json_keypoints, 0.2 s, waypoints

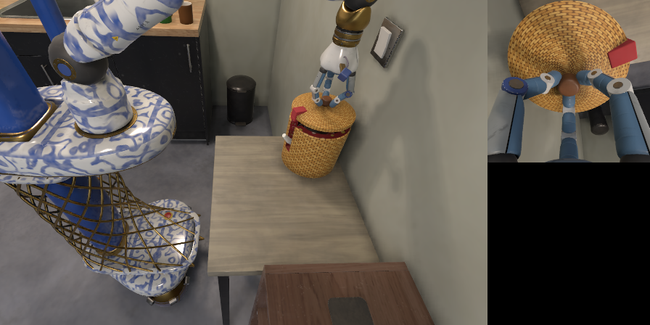R 660 18 229, 0 -1 -100, -76 65 -1, 21, tips 0 -19 146, 16 10 147, -15 9 146. Base. Camera 412 -557 591, 4 68 -73, 100 -2 4
{"arm": {"points": [660.4, 19.3, 348.6, 675.7, 4.7, 228.7, 644.6, 31.3, 228.5], "thumb": [0.0, -18.8, 146.1], "index": [16.3, 9.7, 146.6], "middle": [-15.2, 9.0, 146.1]}, "base": [0.0, 0.0, 0.000]}

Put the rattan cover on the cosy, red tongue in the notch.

{"arm": {"points": [660.7, 17.4, 336.6, 670.3, 7.5, 216.7, 649.9, 24.6, 216.6], "thumb": [0.0, 3.3, 134.2], "index": [-12.5, -7.3, 126.6], "middle": [11.2, -6.5, 127.7]}, "base": [-0.2, 0.0, 0.000]}
